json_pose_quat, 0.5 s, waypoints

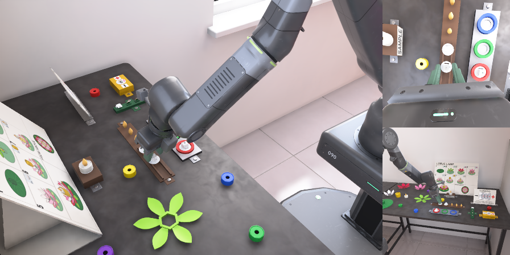R 596 -298 38, 8 -33 -94, -98 -22 0, 29. Camera 847 291 668, -40 -64 -65, -85 53 0
{"arm": {"position": [0.596, -0.298, 0.038], "rotation": [0.108, 0.769, -0.615, 0.137], "gripper": 0.029}}

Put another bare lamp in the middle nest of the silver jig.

{"arm": {"position": [0.597, -0.299, 0.032], "rotation": [0.112, 0.769, -0.615, 0.138], "gripper": 0.009}}
